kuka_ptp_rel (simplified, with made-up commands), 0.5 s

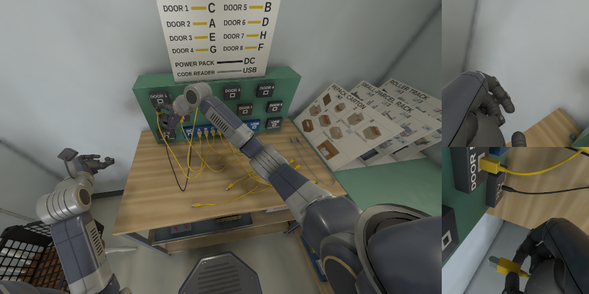R joints -4 67 -39 62 56 -68 159, 641 160 300, 44 90 -4, 2 -5 -100, 2, tips 19 34 107, 19 57 109, 7 45 63, -10 43 56, -22 42 51. L joints 71 11 -49 122 6 -63 72, 510 351 221, 79 -31 -52, -38 -93 -3, 15, tips 17 -26 107, 17 -68 108, 7 -44 74, -10 -40 66, -21 -39 59. Torso joints 608. Base. Head -9 48. Camera 112 -12 648, 66 -11 -74, -16 -99 0

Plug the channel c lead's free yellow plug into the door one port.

R: PTP_REL {A1 -4.10, A2 4.06, A3 2.86, A4 -12.97, A5 2.19, A6 3.85, A7 -4.32}
R: GRIP(0.4)
L: PTP_REL {A1 0.05, A2 -0.05, A3 0.02, A4 0.03, A5 0.05, A6 0.01, A7 -0.07}
L: GRIP(15.0)
